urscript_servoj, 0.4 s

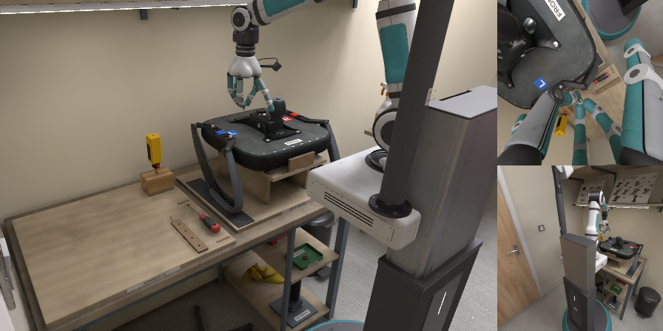R joints -19 9 104 0 66 -71, 517 161 410, 0 0 -100, 1 100 0, 7, tips 0 -12 145, 98 -31 141, 7 9 146, -7 9 146, -98 -32 140. Torso joints 738. Base. Camera -426 854 791, 71 -54 -46, -60 -80 2
servoj([-0.3343, 0.1607, 1.8193, 0.0054, 1.1566, -1.2328])
rq_move(243)
set_thumb([0.000, -0.012, 0.145])
set_index([0.098, -0.031, 0.141])
set_middle([0.007, 0.009, 0.146])
set_ring([-0.007, 0.009, 0.146])
set_little([-0.098, -0.032, 0.140])
set_torso([0.738])
set_base([0.000, 0.000, 0.0000])

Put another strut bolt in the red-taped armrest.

servoj([-0.0795, 0.1191, 1.8248, -0.0028, 1.1947, -1.4842])
rq_move(255)
set_thumb([0.000, -0.010, 0.145])
set_index([0.098, -0.032, 0.140])
set_middle([0.005, 0.007, 0.145])
set_ring([-0.005, 0.006, 0.144])
set_little([-0.097, -0.032, 0.141])
